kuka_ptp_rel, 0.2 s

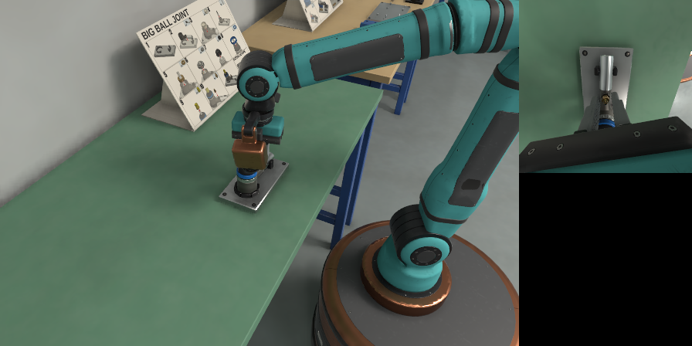R joints -31 -13 121 0 72 -80, 444 233 884, 0 0 -100, -93 -37 0, 22. Camera 12 867 1506, 42 -63 -65, -83 -56 1

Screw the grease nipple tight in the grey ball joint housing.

PTP_REL {A1 0.03, A2 -0.04, A3 0.03, A4 0.06, A5 -0.05, A6 -23.44}
